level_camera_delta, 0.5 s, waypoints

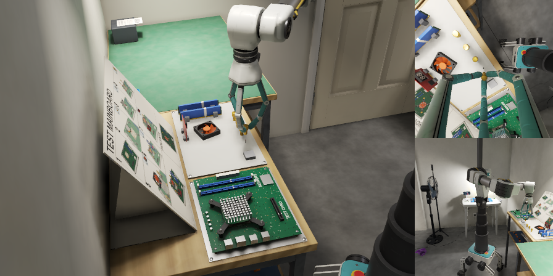R 70 618 873, 0 100 0, 59 0 -81, 11, tips 0 -11 199, 11 6 199, -10 6 199. Camera 681, -3 60 80, 100 6 0

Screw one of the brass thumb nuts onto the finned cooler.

R477466402500444500489t500509497i488493495m511493495
